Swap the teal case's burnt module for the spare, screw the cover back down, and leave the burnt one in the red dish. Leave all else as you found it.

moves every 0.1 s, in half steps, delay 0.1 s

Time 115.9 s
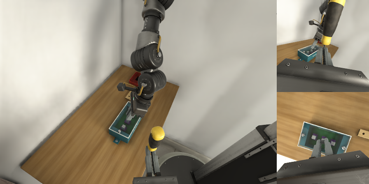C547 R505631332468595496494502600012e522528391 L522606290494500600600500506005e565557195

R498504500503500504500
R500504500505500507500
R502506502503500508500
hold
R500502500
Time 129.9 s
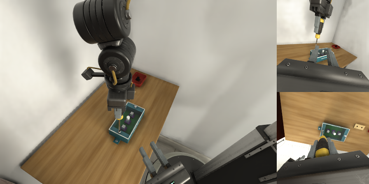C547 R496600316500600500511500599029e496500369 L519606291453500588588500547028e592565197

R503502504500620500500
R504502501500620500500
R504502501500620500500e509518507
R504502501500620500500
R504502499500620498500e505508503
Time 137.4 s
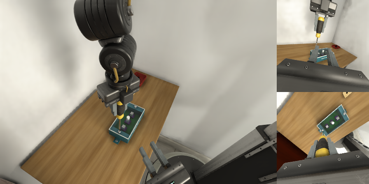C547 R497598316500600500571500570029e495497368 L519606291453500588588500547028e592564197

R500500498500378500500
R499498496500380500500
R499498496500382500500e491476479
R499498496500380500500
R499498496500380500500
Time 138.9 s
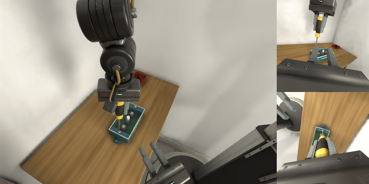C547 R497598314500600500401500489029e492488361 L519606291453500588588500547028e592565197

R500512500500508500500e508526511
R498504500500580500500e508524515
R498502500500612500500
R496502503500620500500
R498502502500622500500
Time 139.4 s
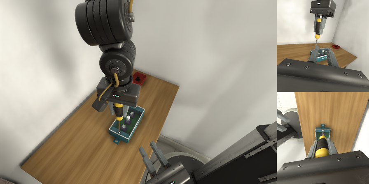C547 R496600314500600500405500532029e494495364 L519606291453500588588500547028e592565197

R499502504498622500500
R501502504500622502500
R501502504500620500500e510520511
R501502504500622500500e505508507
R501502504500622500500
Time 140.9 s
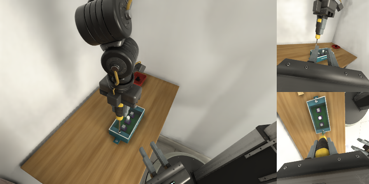C547 R498600316500600500585500448029e500507371 L519606291453500588588500547028e592565197

R502502498500622500500
R502500498500608500500
R500494500498550500500
R500486502498482498500
R500486502500428500500e490476497
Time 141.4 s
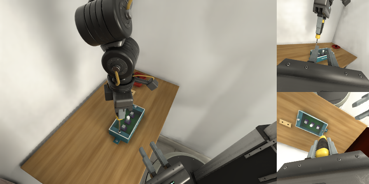C547 R498599315500600500524500403029e500509371 L519606291453500588588500547028e592565197

R500494502502396500500e487474494
R498498500502384500500
R498500500500382500500
R496498503500380500500e491478495
R498500502500380500500
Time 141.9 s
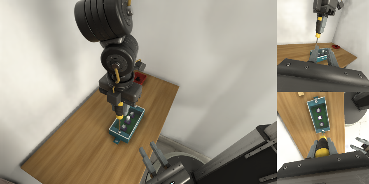C547 R497598316500600500594500467029e498503371 L519606291453500588588500547028e592565197

R496498501500380500500
R498500500500382500500
R496498499500380500500
R498500498500380500500
R498498498500382500500
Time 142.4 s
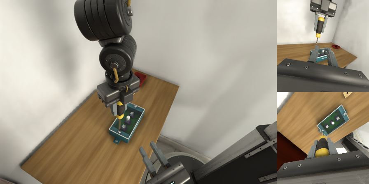C547 R497598316500600500571500571029e496498369 L519606291453500588588500547028e592565197

R497498496500380500500
R499500496500380500500e490476483
R499500496500382500500
R500498498500380500500
R502498498500380500500e492474483
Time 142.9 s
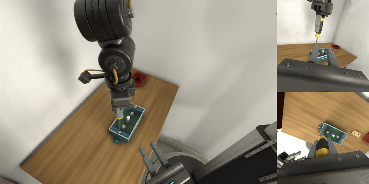C547 R496598315500600500468500595029e493493365 L519606291453500588588500547028e592565197

R504500497500382500500
R502498498500382500500e497492494
R502498498500380500500
R502500498500384500500e497494496
R502508498500400500500e502510502
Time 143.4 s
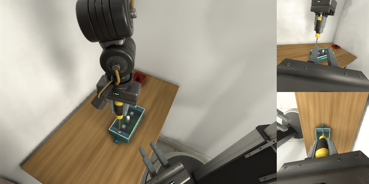C547 R497598314500600500401500512029e492489361 L519606291453500588588500547028e592565197

R504514499500430500500e507526505
R500510502500506500500
R498504502500580500500
R496502503500614500500
R498502502500618500500
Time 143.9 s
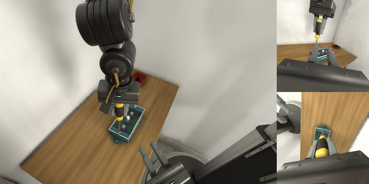C547 R497600314500600500401500512029e493494363 L519606291453500588588500547028e592565197

R498502502500618500500
R499502504500620500500e508518513
R501502504500620500500
R501502504500618500500
R501502504500620500500e507516509
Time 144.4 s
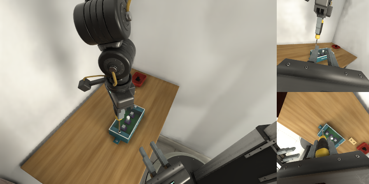C547 R496600315500600500467500594029e496499368 L519606291453500588588500547028e592565197

R503502504500620500500
R503502504500620500500
R502502502500620500500e509520507
R502502502500620498500
R504502501500620500500
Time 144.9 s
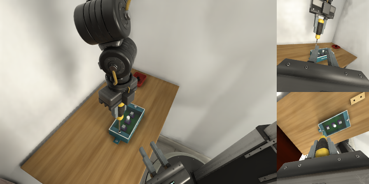C547 R496600316500600500571500571029e498504371 L519606291453500588588500547028e592565197

R504502501500618500500e507514505
R504502499500618500500e502504502
R504502499500618500500e497496496
R504502497500618500500
R502502498500620498500e497498496
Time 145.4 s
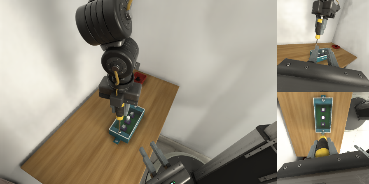C547 R497600316499600500595501468029e500507371 L519606291453500588588500547028e592565197

R502502498500622498500e497496496
R502502498500618500500
R501502496500610500500
R502502498500570500500
hold
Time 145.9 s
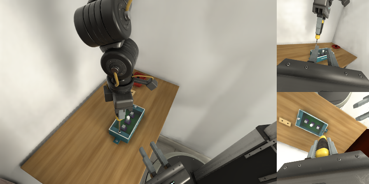C547 R498600315500600500519500402029e500509371 L519606291453500588588500547028e592565197

hold
hold
R500494500500480500500e494486501
R500486502500456500500
R500486502500424500500
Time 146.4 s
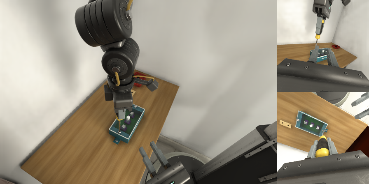C547 R498600315500600500524500403029e500509371 L519606291453500588588500547028e592565197

R500494502500396500500
R498498502500382500500e489478495
R498500502500382500500
R496500503502380500500
R496498503502380500500
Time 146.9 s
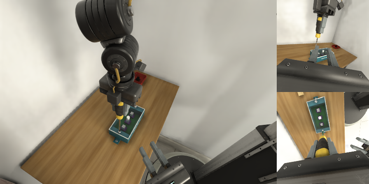C547 R498599316500600500594500467029e498503371 L519606291453500588588500547028e592565197

R496498501500380500500e491476491
R498498500500380500500
R498498498500380500500
R497500496500380500500e490478487
R498500498500382500500
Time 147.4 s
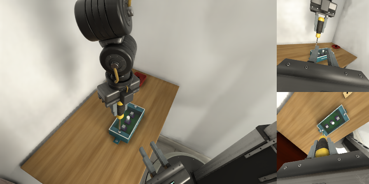C547 R497598316500600500571500571029e496498368 L519606291453500588588500547028e592565197

R498498498500382500500
R499498496500380500500e489474481
R499500496500380500500
R499498496500382500500
R502498498500382500500
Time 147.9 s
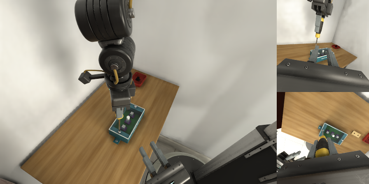C547 R496599315500600500468500595029e493492364 L519606291453500588588500547028e592565197

R502500498500380500500e497492492
R502500498500380500500
R502498498500382500500e500500502
R504500497500384500500
R504508499500400500500e502510500
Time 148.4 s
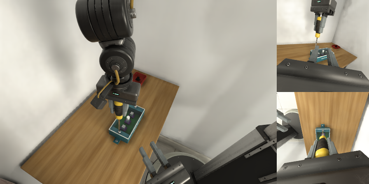C547 R497598315500600500401500513029e492489362 L519606291453500588588500547028e592565197

R502514500500430500500e505520503
R500512502500504500500e508526511
R498504500500578500500e508522515
R496502503500612500500
R498502502500620500500
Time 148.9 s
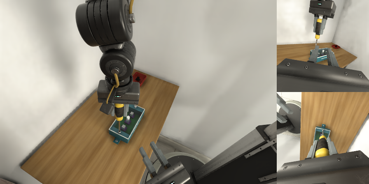C547 R497600314500600500401500511029e493494363 L519606291453500588588500547028e592565197

R499502504500622500500
R499502504500620500500
R501502504500620500500e508520513
R501502504500620500500
R501502504500620500500e507514507
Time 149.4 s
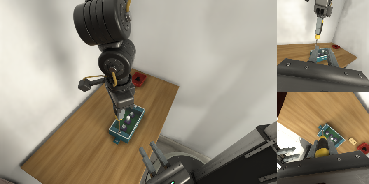C547 R496600315500600500466500594029e496500368 L519606291453500588588500547028e592565197

R503502504500620500500
R503502504500620500500
R503502504500612500500e509520507
R502502502500570498500
R502502500500526500500
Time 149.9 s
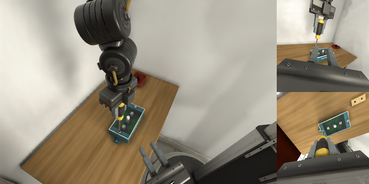C547 R496600316500600500564500577029e498504370 L519606291453500588588500547028e592565197

hold
R500502500
R500500500500504498500
R500498500
R500492502500500498500
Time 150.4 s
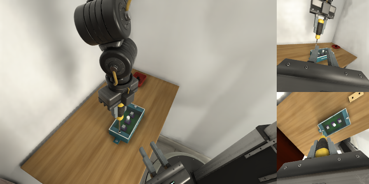C547 R496600316500600500568500574029e498505371 L519606291453500588588500547028e592565197

R503480506500488500500
R508470511500472500500
R513468520502444500500
R518474530502420500500
R519480538500404500500e502470532
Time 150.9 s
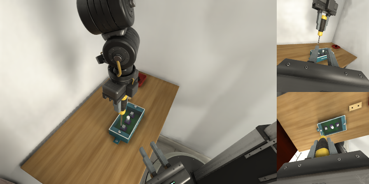C547 R498595319500600500542500591029e498501373 L519606291453500588588500547028e592565197

R522488543500398498500e505470538
R525490545500396498500
R525492545500396500500
R527494547500394500500
R525496545500394500500
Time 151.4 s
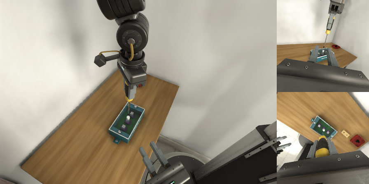C547 R505592331500600500450500587029e500494384 L519606291453500588588500547028e592565197

R525500545500394500500
R525502545502398500500e517488538
R523504545500400500500e521490535
R520506540500408500500e521494535
R518508530500428500500e516496524
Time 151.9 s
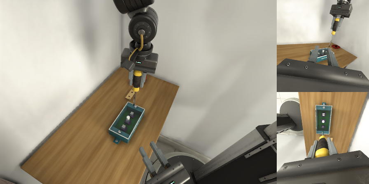C547 R511592343500600500400500509029e505492395 L519606291453500588588500547028e592565197

R511506519500452500500e512500516
R505504509502476498500
hold
R500500500500500500500
hold
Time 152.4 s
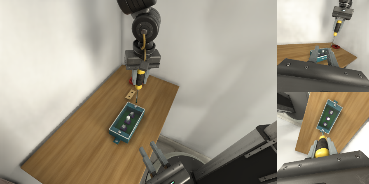C547 R513594347501600500402501479029e508492398 L519606291453500588588500547028e592565197

hold
hold
hold
R500498498
hold
hold
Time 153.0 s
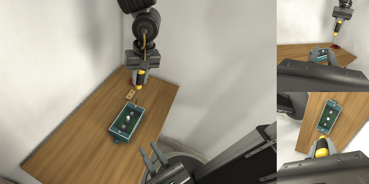C547 R513594347500600500402500479029e508492399 L519606291453500588588500547028e592565197

R500508500500502500500
R500516502500506500500
R500518502500508502500
R502518500500508502500
R502518500500506500500
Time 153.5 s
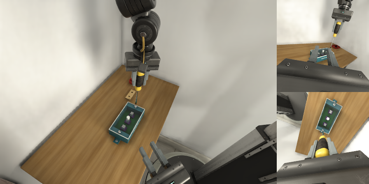C547 R513596347500600500401500483029e509493399 L519606291453500588588500547028e592565197

R500518500500510500500
R498510500498548500500
R498504500498592500500
R496502501498614500500e507508505
R496502501500618500500
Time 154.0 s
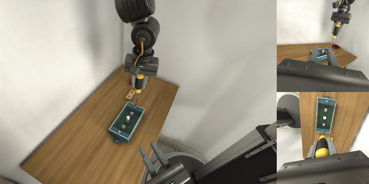C547 R513599347500600500402500520029e510497399 L519606291453500588588500547028e592565197

R498502502500618500500
R498502502498618500500
R499502504498620500500e511510507
R500502502498620500500
R500502502500618500500
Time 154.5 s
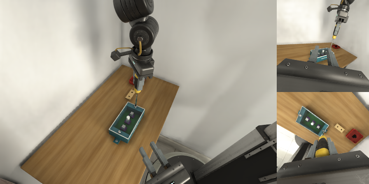C547 R512599348500600500473500596029e512499401 L519606291453500588588500547028e592565197

R500502502500618500500e506508503
R502502502498618500500
R502502502498618502500
R502502502498618500500e506508503
R502502502498620500500
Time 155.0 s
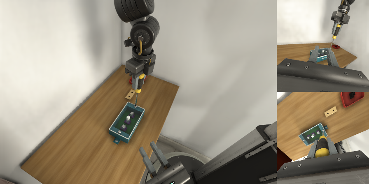C547 R513599348500600500573500568029e514501402 L519606291453500588588500547028e592565197

R502502500498620500500
R502502500500618500500
R502502498500618500500e504508501
R502502498498616502500
R502502498498620502500
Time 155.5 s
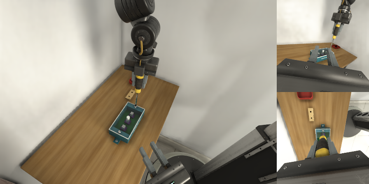C547 R513600348500600500594500466029e516503403 L519606291453500588588500547028e592565197

R502502498498618500500e504506499
R500502498498618500500
R499502496500606500500
R500494498500550500500
R500488500500486502500
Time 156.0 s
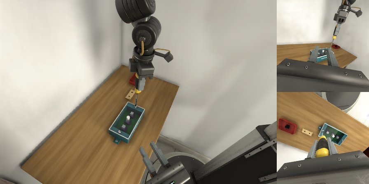C547 R514600348500600500515500401029e517505403 L519606291453500588588500547028e592565197

R500488502500430500500
R501494504500396500500
R498498502500384500500e494486501
R496500503500382500500
R496498501502380500500
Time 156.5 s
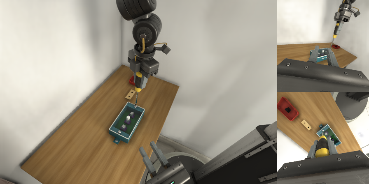C547 R514598348500600500570500429029e516503404 L519606291453500588588500547028e592565197

R496498501502380500500
R496500501500380500500e494490497
R498500500500382500500
R498498498500382502500
R498498498500380502500
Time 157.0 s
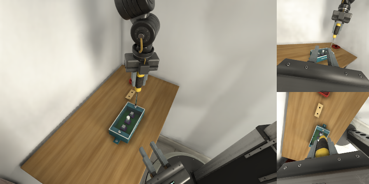C547 R513598349500600500595500532029e515501403 L519606291453500588588500547028e592565197

R498500498500380500500e491488493
R499500496502380500500
R499498496502380500500
R499500496500382500500
R499500496500382500500
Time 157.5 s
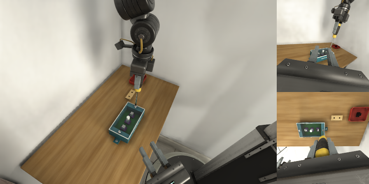C547 R512598348500600500512500599029e512499402 L519606291453500588588500547028e592565197

R502500498500380500500e491488495
R501498496500380500500
R504498497500382500500
R504498497500382500500
R504500499500382500500
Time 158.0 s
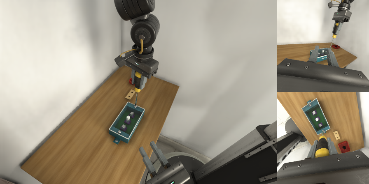C547 R512598347500600500417500555029e511497400 L519606291453500588588500547028e592565197

R504508499500398500500e493494493
R502516500500428500500e495502491
R498510500500506500500
R498504500500578500500
R498502500500614500500
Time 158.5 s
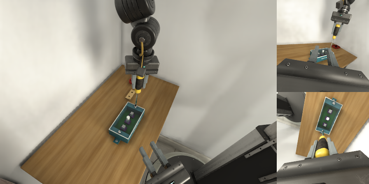C547 R513600347500600500400500493029e510497399 L519606291453500588588500547028e592565197

R498502502500620500500
R498502502498622500500e507506505
R498502502498622500500
R498502502500622500500
R500502502500622500500
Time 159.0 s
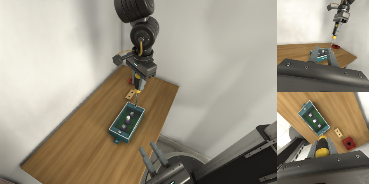C547 R512600347500600500447500585029e512499401 L519606291453500588588500547028e592565197

R501502504498622500500
R503502504498620500500e509506509
R502502502498622500500
R502502502498620500500
R502502502498622500500
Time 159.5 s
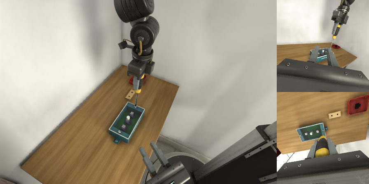C547 R512600348500600500553500585029e514502402 L519606291453500588588500547028e592565197

R502502500498622500500e506506503
R502502500498620500500
R502502500498622500500
R502502498498622500500
R502502498498622500500
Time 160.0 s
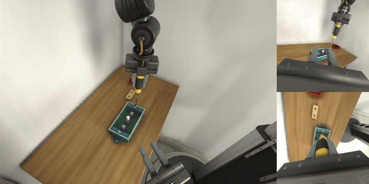C547 R513600349500600500599500489029e516504404 L519606291453500588588500547028e592565197

R502502498498620502500e506508501
R501502496500620502500
R499502496500622500500
R499502496498614500500
R500502498498572502500
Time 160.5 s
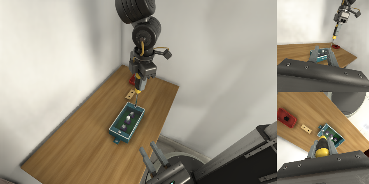C547 R514600348500600500533500406029e517506403 L519606291453500588588500547028e592565197

R500502500
hold
hold
R498494500500482500500e494490499
R498486500500458500500
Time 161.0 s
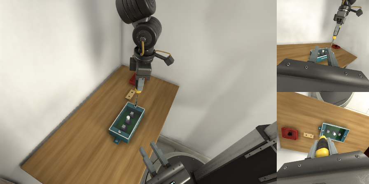C547 R514600348500600500503500400029e518507404 L519606291453500588588500547028e592565197

R498488502500424500500
R500494502500396500500
R500498502502384502500
R498500502502380502500e494492497
R496500503502380500500
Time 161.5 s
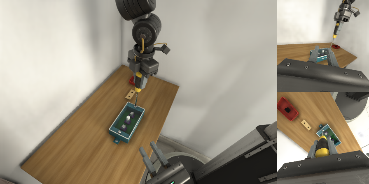C547 R514598348500600500570500429029e517505404 L519606291453500588588500547028e592565197

R496500501500380500500
R498500500500382500500e494488499
R498498500500380500500
R496498499502382500500
R495500497502380500500
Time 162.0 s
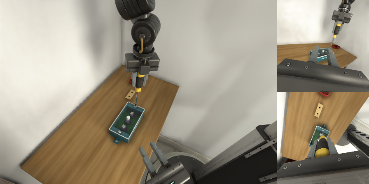C547 R513598349500600500595500532029e516502404 L519606291453500588588500547028e592565197

R497500496500378500500
R498498498500380500500e492488497
R500498498500382500500
R501500496500382500500
R501500496500380500500
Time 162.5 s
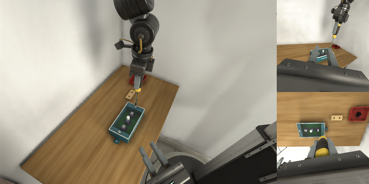C547 R512598348500600500513500599029e513500402 L519606291453500588588500547028e592565197

R499498496500382500500e491488493
R502498498500382500500
R504500497500380500500
R504500497500380500500
R504500497500384500500e493492493
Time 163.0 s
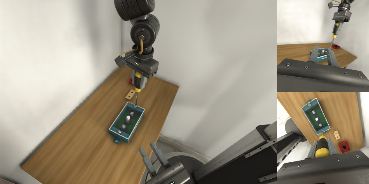C547 R513598347500600500417500555029e512499401 L519606291453500588588500547028e592565197

R504508499500400500500
R502514500500428500500
R500510502500504500500
R498504500500578500500
R498502500500614500500e505508503
